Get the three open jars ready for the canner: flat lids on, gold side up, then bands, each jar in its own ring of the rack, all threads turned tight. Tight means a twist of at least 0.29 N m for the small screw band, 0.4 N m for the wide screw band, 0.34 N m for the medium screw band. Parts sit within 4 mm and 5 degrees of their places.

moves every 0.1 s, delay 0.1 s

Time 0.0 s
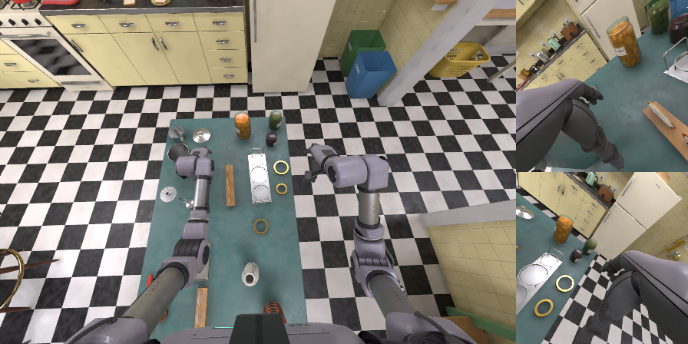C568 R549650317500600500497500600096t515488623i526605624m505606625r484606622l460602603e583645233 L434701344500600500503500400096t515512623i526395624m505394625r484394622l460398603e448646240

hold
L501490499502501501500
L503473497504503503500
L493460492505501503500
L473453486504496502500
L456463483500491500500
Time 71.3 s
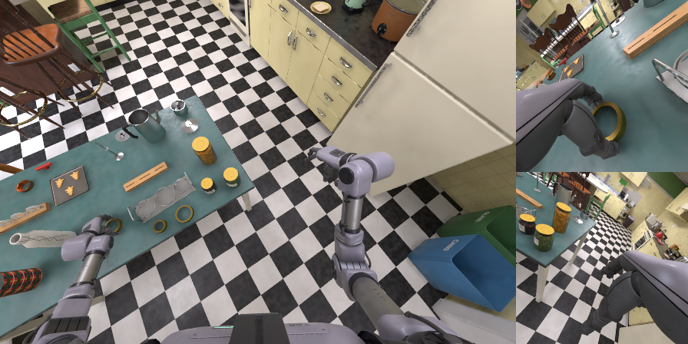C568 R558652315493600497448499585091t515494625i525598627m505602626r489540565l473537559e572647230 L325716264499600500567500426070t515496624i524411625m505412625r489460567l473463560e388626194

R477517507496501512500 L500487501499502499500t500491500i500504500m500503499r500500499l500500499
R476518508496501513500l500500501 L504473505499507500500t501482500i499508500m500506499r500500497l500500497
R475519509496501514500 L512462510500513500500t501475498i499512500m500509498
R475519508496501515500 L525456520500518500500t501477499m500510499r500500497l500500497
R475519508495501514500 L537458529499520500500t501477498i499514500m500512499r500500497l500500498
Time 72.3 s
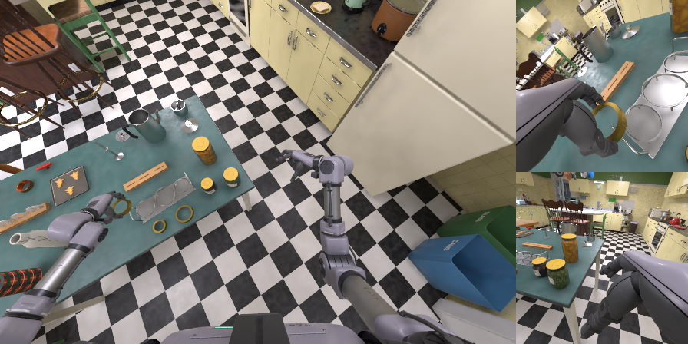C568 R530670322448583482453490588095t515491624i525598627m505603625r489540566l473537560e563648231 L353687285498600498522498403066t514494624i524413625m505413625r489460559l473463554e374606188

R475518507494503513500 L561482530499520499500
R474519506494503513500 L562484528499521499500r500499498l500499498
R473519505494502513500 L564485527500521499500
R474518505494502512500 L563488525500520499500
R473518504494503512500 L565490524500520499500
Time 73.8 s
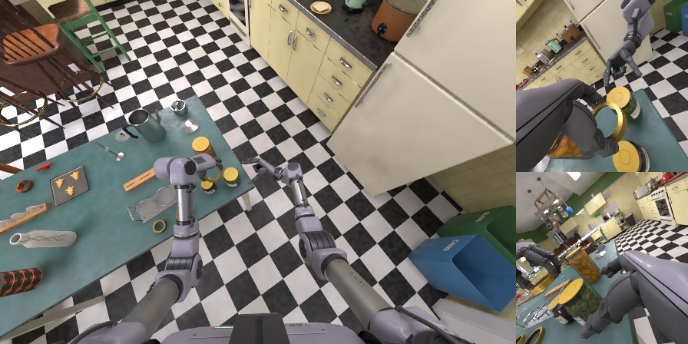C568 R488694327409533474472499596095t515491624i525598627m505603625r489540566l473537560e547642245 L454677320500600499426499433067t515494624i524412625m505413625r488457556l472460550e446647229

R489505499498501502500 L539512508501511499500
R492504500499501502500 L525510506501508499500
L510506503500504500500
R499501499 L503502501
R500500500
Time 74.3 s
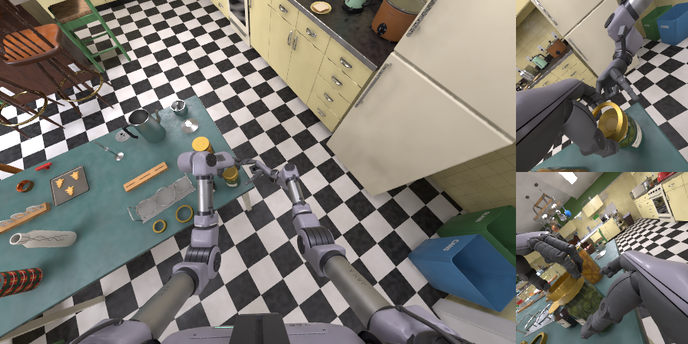C568 R484696327408529475474500597095t515491624i525598627m505603625r489540566l473537560e546640248 L469682323500600499417500445067t515494624i524412625m505413625r488457556l472460550e460644235

hold
hold
R490503497t500503501m500498500 L501505499
R479506494499500499500t500505501i500501499m500495500 L502510499501500500500
R472508492i500501499 L501511499
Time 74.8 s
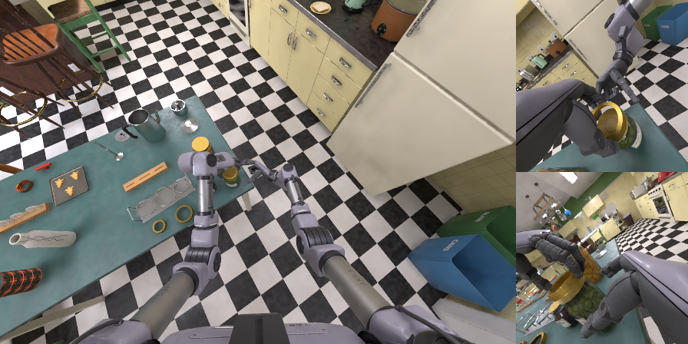C568 R482697326408529475474500596093t515492624i525598627m505602625r489540566l473537560e545640248 L469683323501600500417500445067t515494624i524412625m505413625r488457556l472460550e460644235

R472509493i500502499 L500509499500499500500
R478508495i500504498 L500507500500498500500
R485505496 L500506500500498500500
R493503498i501508498m500499500 L500504500
R497501498t500507501i501504499m500496500r500500499l500500498
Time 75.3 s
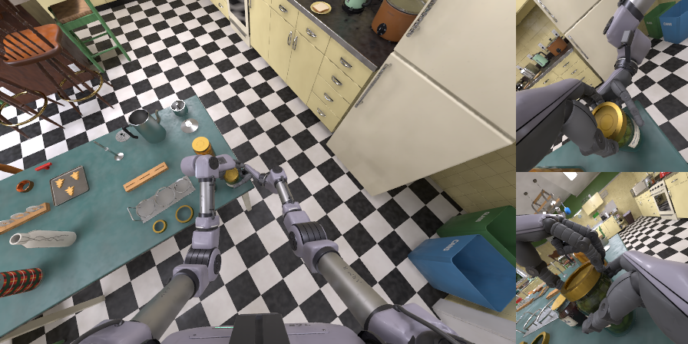C568 R471700323408529475474501597087t515496625i525596627m505598625r489540566l473537560e539637251 L469687323501600500418500443067t515495624i524413625m505413625r488457556l472460550e461645233

Rt500508501i500501500m500495500r500500497l500500497
Rt500509501i500497501m500495500 L500500500
Rt500507500i500496501r500500497l500500497 Lt500476498m500510499
Rt500492499i500503499r500500503l500500502 Lt501465494i499519498m500516497l500500501
Ri500503499m500496500 Lt503452488i498526497m500523495
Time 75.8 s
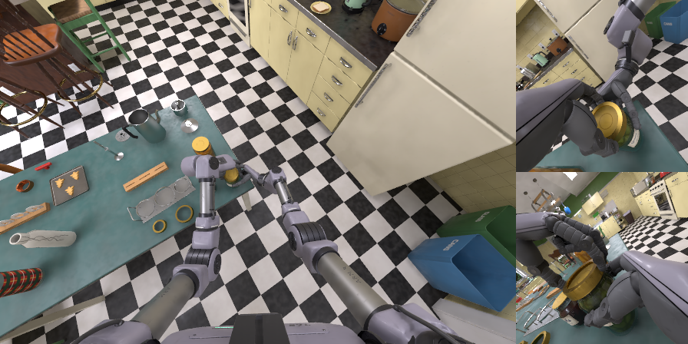C568 R470700323408530475474501597076t515504626i525597627m505593625r489540562l473537556e539637251 L469688323501600500418501443067t515494624i524412625m505413626r488457556l472460550e461645233

Ri501506498m500495500 Lt504451488
Ri500502499m500499500 Lt505451487i498527496m500524494
Rt500517502i500492502m500492499r500500499l500500499 L500500501500511501500
Rt501537500i499482504m500483498r500500497l500500498 L501501501500533501500
Rt502549495i498476503m500477496l500500497 L501501501500552500500
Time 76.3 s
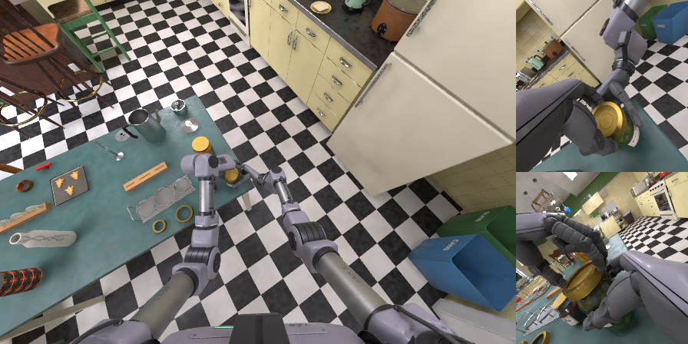C568 R470700323408530475474501597075t515503626i525597627m505590625r489540565l473537559e539637251 L469688323500600500412500453065t515494625i524413625m505414625r488457556l472460551e460644235

Ri499482501m500476495r500500497 L501501501499559499500
Rt503543493m500476495r500500497l500500498 L501501500499562500500
Rm500475495l500500498 L502501499499561500500
Ri499486501r500500497l500500498 L502501498499560500500
Ri499485501l500501498 L502501498499561500500
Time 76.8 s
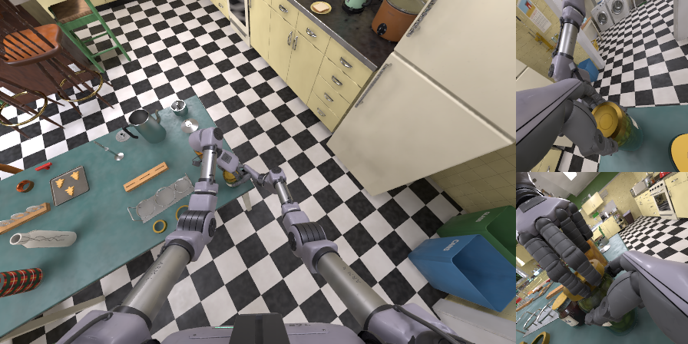C568 R470700323408530475474501597069t515506626i524591628m505590625r489540560l473537555e539637251 L469688323499600500415500552065t515494624i524413625m505414625r488457556l472460551e458631259

Ri499485501r500501497l500501498 L501500498499551500500
L501500498499528500500
hold
Rr500501499l500501499
hold
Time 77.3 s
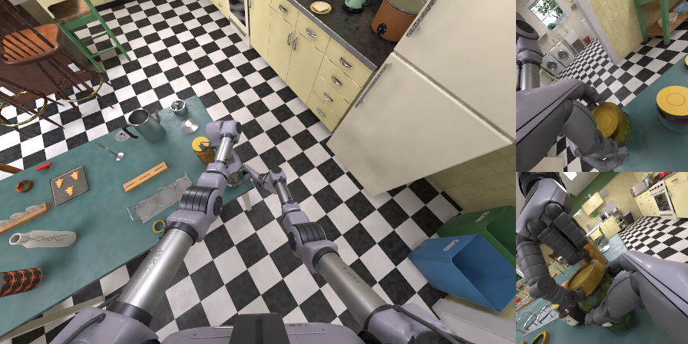C568 R470700323408530475474501597069t515506626i524591628m505590625r488541557l473538553e539637251 L470688323499600500457500590065t514494624i524413625m505414625r488457556l472460551e464615273

Lt503471496i499515499m500513498
Ri499486500r500501499l500501499 Lt500497500i500501500m500501500
Lt500501500i500499500m500499500
L500500500500501500500
Lt500499500i500499500m500499500
Lt500499500i500499500m500499500
L499500500500491500500t500503500i500495500m500496500
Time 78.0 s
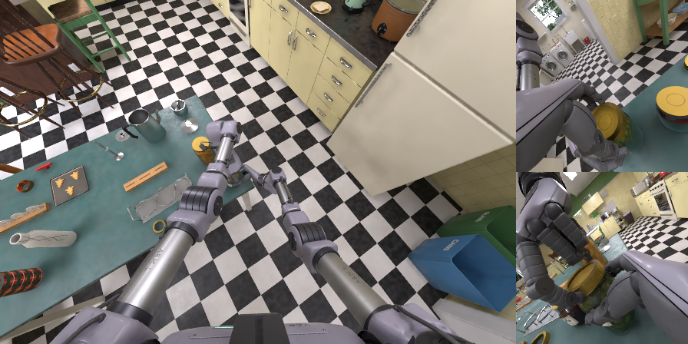C568 R470700323408530475474501597069t515506626i524590628m505590625r488543556l472540551e539637251 L470688323499600499457500591071t514497624i524411625m505412625r488457556l472460551e464614273

L499500500501472499500t500507499i501493500m500493500r500502504l500501503
L498500500501457499500t501507500i501493500m500492500r500503506l501502505
L497500499500451499500t501502500m500495500r500502507l501502506
L499500500500450500500i500500501m500499500r500501506
L500500499500449500500t500497500i500502500m500502500r500500504l500500503
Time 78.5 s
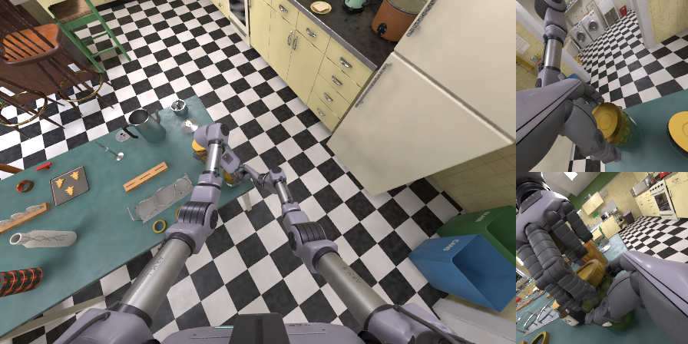C568 R470700323408530475474501597069t515506626i524590627m505590625r488543556l472540551e539637251 L469688323500600500413500550085t515503624i525403625m505403625r489460563l473462557e457631258

L500500499500450499500i500503500
L500500500500450499500l500500501
L500501500501450500500
L501501499501450500500
L501500499501459499500
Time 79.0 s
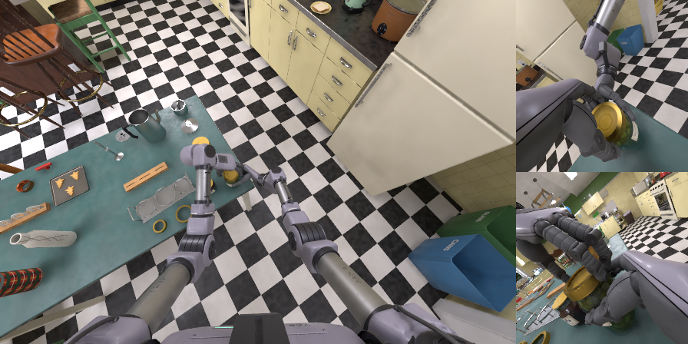C568 R470700323408530475474501596069t515506626i524590627m505590625r488543556l472540551e539637251 L469688323499600500404499471080t515501624i525406625m505405625r489460566l473462559e457642241

L500500500501478500500
L500500501500493500500
R500500501
hold
L500500500
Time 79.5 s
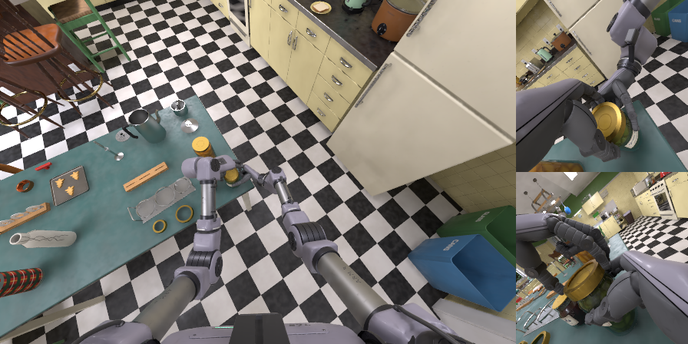C568 R470701323408530475474501597069t515506626i524590627m505590625r488543556l472540551e539637251 L469688323500600500422500438080t515501624i525406625m505405625r489460566l473462559e462645232

Lt500495500i500503500m500503500
Lt500493500i500505500m500505500
Lt500493500i500505500m500505500
Lt500494500i500505500m500505500
Lt500493501i500503501m500503500
L500500500500501500500t501475498i499512500m500511499r500500498l500500498
L500500501500512500500t503458492i498521499m500520497r500500497
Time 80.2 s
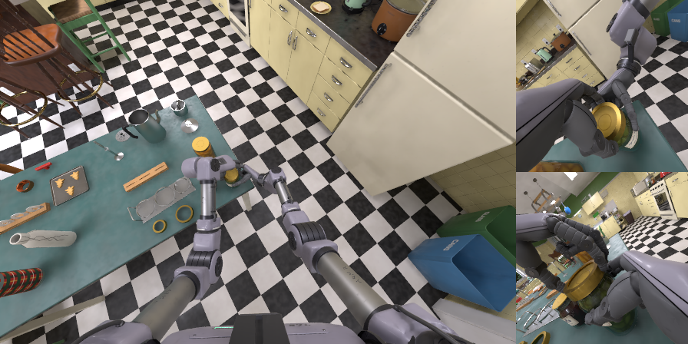C568 R470700323408530475474501597069t515506626i524590627m505590625r488543556l472540551e539637251 L469688323500600500421500438070t515494624i524410626m505410625r489460566l473462559e462645232

L500501501500534501500t504452487i498525497m500524495r500500497l500500497
L500501501500552501500r500500497
L500501501500560500500t504452487i498526497m500525495r500500497l500500498
L500501501499563500500r500500497l500500498
L501501501499563500500t504452486r500499497l500500498
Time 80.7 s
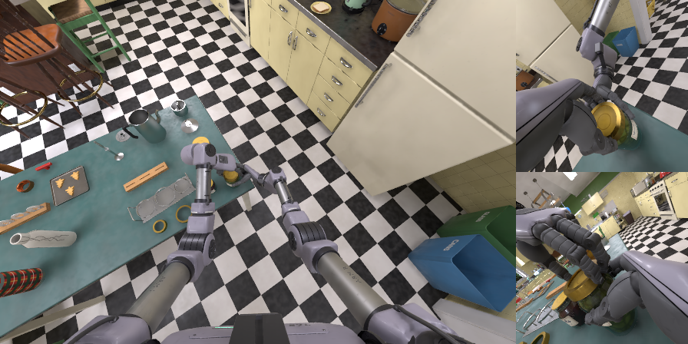C568 R470701323408530475474501597069t515506626i524590627m505590625r488543556l472540551e539637251 L469688323499600501400499509066t515492625i524411625m505411625r489460561l473462555e456636253

Rt502541493i500486501 L502501500499562500500
L502501500499563500500r500499498l500499498
L502500499499552501500
L502500499499529501500r500499498l500499498
hold
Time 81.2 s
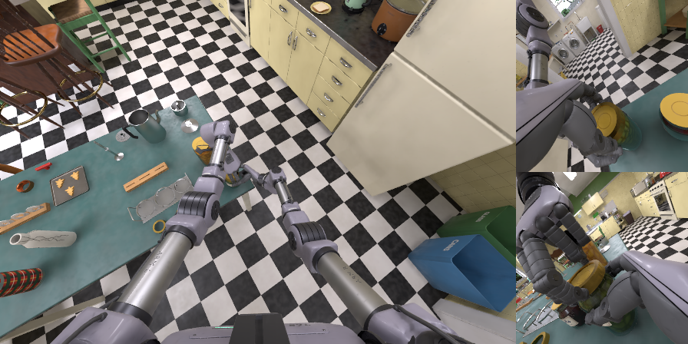C568 R470701323408530475474501597069t515506626i524590628m505590625r488543556l472540551e539637251 L469688323500600500449500586066t515492624i524412625m505411625r488459557l473461553e463617271

L500500499
Lr500499499l500499499
hold
Lt502472496i499514499m500514498
Ri500486501 Lt500497500i500501500m500501500r500501501l500501501
Ri500486501 L501500500500501500500t500501500i500499500m500499500
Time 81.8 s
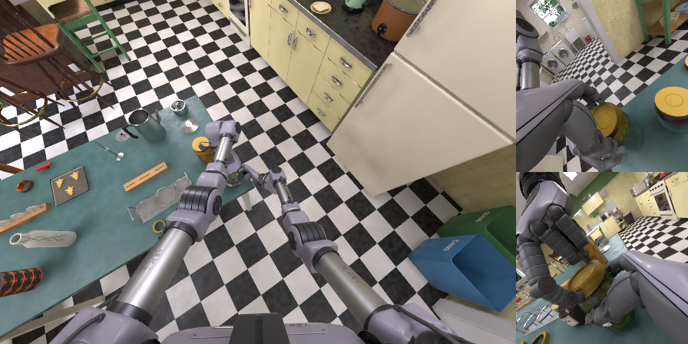C568 R470701323408530475474501597069t515506626i524590628m505590625r488543556l472540551e539637251 L469688323499600500456500590067t514493624i524411625m505411625r488457556l472460551e464614273

Ri500486501 L501500500
Ri500486500 Lt500499500i500499500m500499500
Ri500486500 Lt500499500i500499500m500499500
Ri500486501 L500500500500490500500t500503499i500495500m500495500
Ri500487501 L501500500501467499500t500506499i501492500m500493500r500501504l500501503
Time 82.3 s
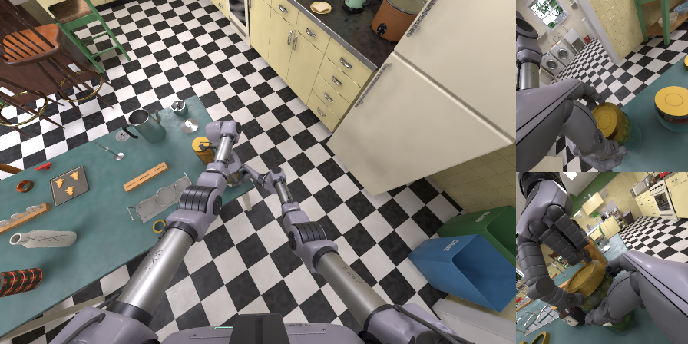C568 R470700323408530475474501597069t515506626i524590627m505590625r488543556l472540551e539637251 L469688323499600500455500589072t515495624i525409625m505409625r488458556l473461552e464614273

Ri500486501 L499501499501449499500t500510500i501492500m500492500r500501505l500501505
Ri500486501 L498501497500441499500t500505501i500497500m500496500r500501506l500501505
Ri500486501 L499500498500437499500t500500501m500499500r500501505l500500504
Ri500486501 L500500499500438499500i500502500m500502500r500501504l500500503
Ri500486500 L500500499500438499500t500498500i500502500m500503500
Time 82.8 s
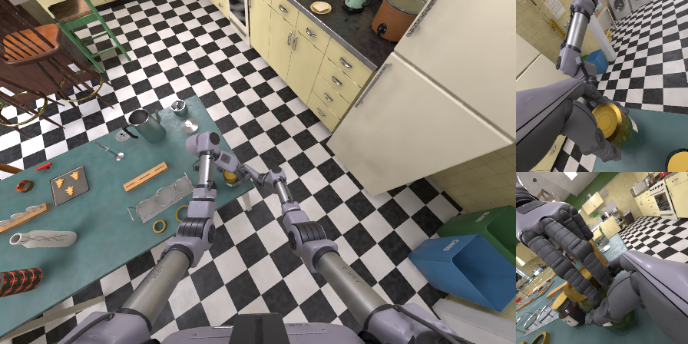C568 R470700323408530475474501597069t515506626i524591628m505590625r488543556l472540551e539637252 L469688323499600500401499516087t515503624i525402625m505401625r489460564l473462558e457634254

Ri500486500 L500500499501437499500i500503500m500503500
Ri500486501 L500500499501447500500t500499500m500503500r500500501
Ri500486501 L500500499501469500500i500502500
Rt503541493i500486501 L500500501501489500500
Ri500486501
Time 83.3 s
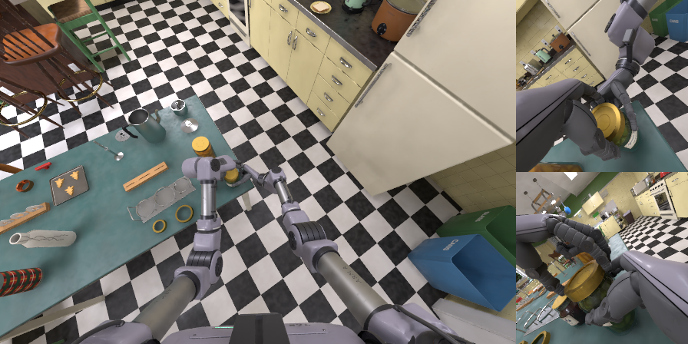C568 R470700323408530475474501596069t515506626i524590628m505590625r488543556l472540551e539636252 L469688322500600500421500439081t515501625i525405625m505405625r489460566l473462559e462645232

Ri500487501
Ri500487501 L500500500t500498500i500502500m500503500
Ri500486501 L499500501t500496500i500505500m500505500
Ri500486501 Lt500496500m500505500
Ri500486500 L499500501500501500500t500496500i500505500m500505500
Rt503542493i500486500 Lt500496500i500505500m500505500
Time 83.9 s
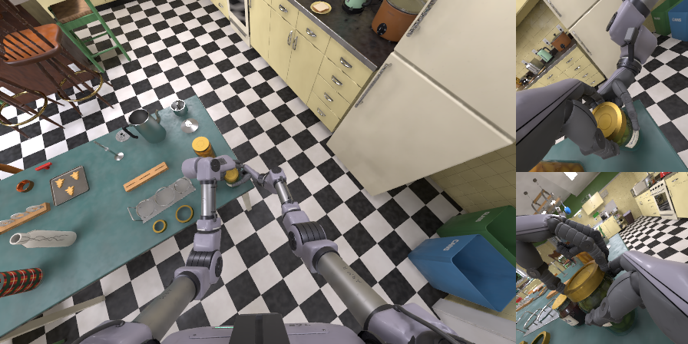C568 R470700323408530475474501597069t515506626i524590628m505590625r488543556l472540551e539637251 L469688323500600500421500438072t515497625i524410625m505410625r489460566l473462559e462645232

Ri500487501 Lt500496500i500499500m500501500
Ri500487501 L499500500500509500500t500496500i500503500m500502500
Ri500487501 L499501500499531500500t501478499i499512500m500512499r500499498l500500498
Ri500486501 L499501501499551500500t502461493i498522498m500521496r500500497
Ri500486501 L499500501500560500500t503453489i498526497m500525494r500500497l500500497
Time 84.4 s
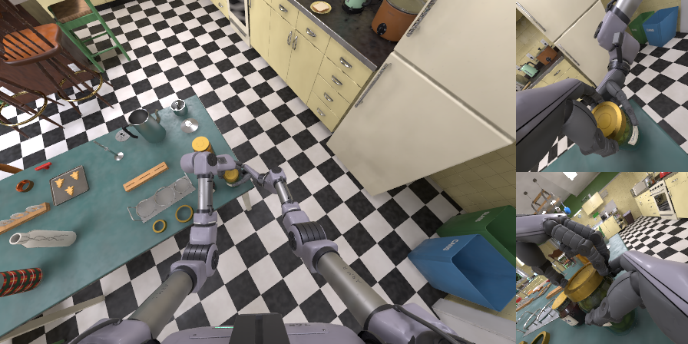C568 R470700323408530475474501597069t515506626i524590628m505590625r488543556l472540551e539637251 L469688323500600500407500464067t515493625i524411625m505412625r489460565l473462558e459644236

Ri500487501 L500500500500562500500i498525498r500500497
Ri500486501 L500500500499564500500t504453488i498527497m500526494r500500497l500500498
Ri500486501 L500500500499562500500r500500497l500500498
Ri500486501 L500500500499560500500r500500497l500500498
Ri500486501m499475496 L500500499499552500500
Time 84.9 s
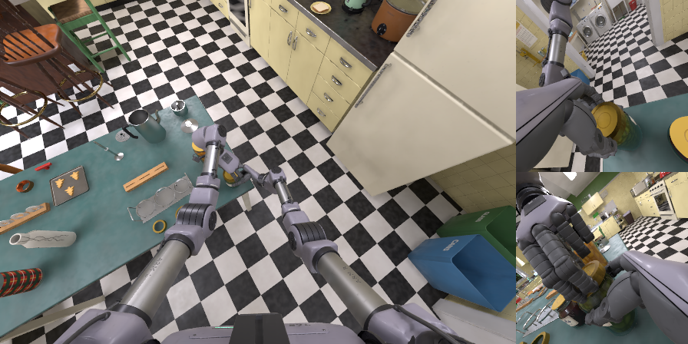C568 R470700323408530475474501597069t515506626i524591628m505590625r488543556l472540551e539637251 L469689323500600500425500566065t513492625i524412625m505412625r489460560l473462555e458627263

Ri500486501m499475496 L500499499500532500500t506453487r500499497l500499498
Ri500486500
Ri500486500m499475495
Ri500487501m499475495 L499499500499500500500r500499499l500499498
Ri500487501m499475495
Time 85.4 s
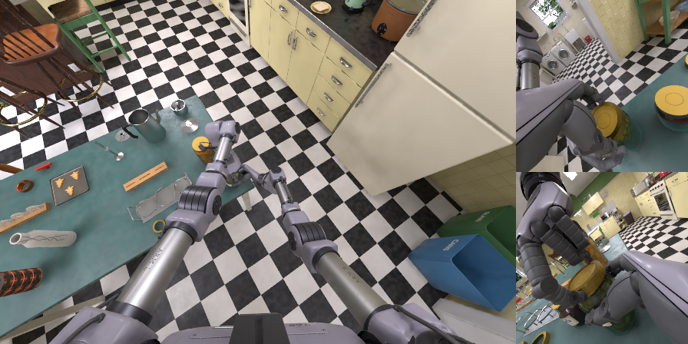C568 R470700323408530475474501597069t515506626i524590627m505590625r488543556l472540551e538637251 L469688323500600500456500590065t513493625i524412625m505413625r488459557l473461552e463614273

Ri500487501m499475495
Ri500486501m499475495 Lt505465494i498519499m500518497r500499500l500499500
Ri500486501m499475495 Lt501490500i500506500m500505500r500500501l500500501
Ri500486501m499475495 L500500500t500501500i500499500m500499500r500501500
Ri501487500m499475495 L500500500500500500500r500501500
Ri501487500m499475495 Li500499500
Ri501487501m499475495 Lt500500499m500499500
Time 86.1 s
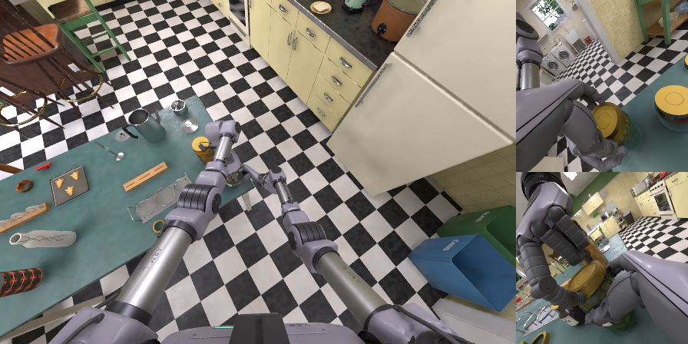C568 R470701323408530475474501597069t515506626i524590628m505590625r488543556l472540551e539637251 L469688323500600499457501590070t513495624i524410625m505410625r488459556l472461552e463613274

Ri501487501m499475495 L500500500500496500500t500502500i500497500m500498500
Ri501487501m499475495 L500500500500478500500t501506500i501493500m500494500r500501503l500501502
Ri501487501m499475495 L499500500501460500500t501509500i501491500m500491500r500501505l500501504
Ri501487501m499475495 L498501499501450500500t501505500i500495500m500494500r500500507l500501505
Ri501487501m499475495 L499501499500449500500t501501500i500500501m500498500r500501506l500501505
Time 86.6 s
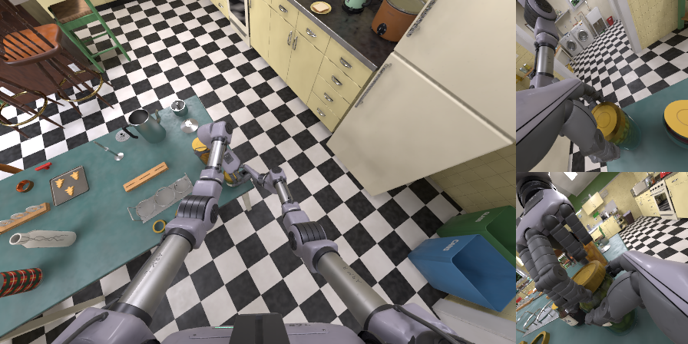C568 R470701323408530475474501597069t515506626i524591628m505590625r488543556l472540551e539637251 L469688323499600500427499568086t514503624i525401625m505402625r489460560l473462555e460621268

Ri501487501m499475495 L500500499500449499500t501498500i500503500m500502500r500500504
Ri501487501m499475495 L500500500500448499500i500503500m500503500r500500502
Ri501487501m499475495 L500500499500449499500i500503500m500503500r500500501l500500501
Ri501487501m499475495 L500500499501449499500i500502500m500502500
Ri501487501m499475495 L500500499501450500500
